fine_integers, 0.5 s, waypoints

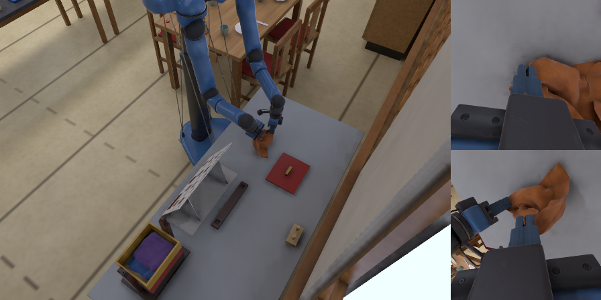R 510 -247 166, 14 50 -86, -7 -86 -51, 2. L 515 -105 51, 3 -10 -100, 24 -97 10, 2. Base. Camera 957 -1233 1531, -33 48 -82, 83 56 0
50999,-24658,16604,-26031,1445,-1553,202,51500,-10481,5108,30209,3656,232,249,0,0,0

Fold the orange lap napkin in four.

51204,-22825,17804,-25954,987,-1649,0,51465,-6875,8108,29478,2972,389,423,-34,-34,-2
